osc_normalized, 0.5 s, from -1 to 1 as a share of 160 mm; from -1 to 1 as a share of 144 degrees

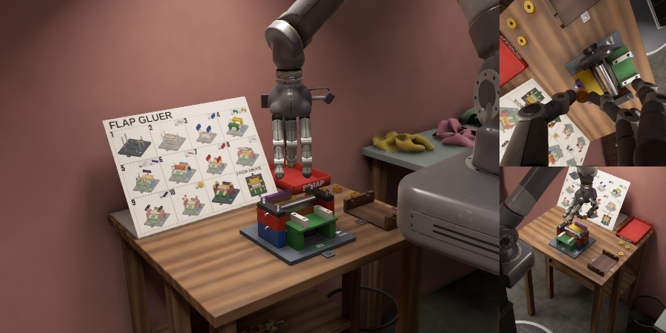R 610 -76 176, 0 0 -100, -76 65 0, 19, tips 0 -23 175, 30 94 176, 0 19 177, -30 103 173. Base. Camera -238 735 547, 74 -60 -32, -64 -77 -4

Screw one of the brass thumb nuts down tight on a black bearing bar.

[-0.122, 0.607, -0.164, 0.002, 0.000, 0.163, 0.95, 0.000, 0.000, 0.000, 0.000, 0.000, 0.000, 0.000, 0.000, 0.000, 0.000, 0.000, 0.000, 0.000, 0.000, 0.000]
